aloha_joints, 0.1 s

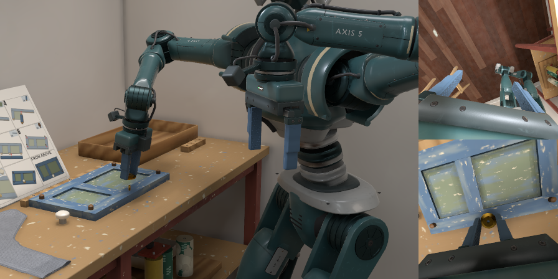R joints 93 66 -115 127 -112 76 -65, 365 -289 70, 11 -13 -99, -77 -64 0, 32. L joints 12 108 6 122 115 -95 32, 311 379 303, 0 0 -100, 0 -100 0, 110. Torso joints 417. Base. Camera 788 1228 583, -38 -89 -26, -92 39 1
[0.209, 1.893, 0.106, 2.128, 2.011, -1.665, 0.561, 1.00, 1.630, 1.149, -2.005, 2.210, -1.949, 1.324, -1.134, 0.29, 0.417, 0.000, 0.000, 0.000]

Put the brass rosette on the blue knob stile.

[0.209, 1.893, 0.106, 2.128, 2.010, -1.665, 0.561, 1.00, 1.593, 1.138, -2.016, 2.191, -1.984, 1.290, -1.125, 0.00, 0.417, 0.000, 0.000, 0.000]
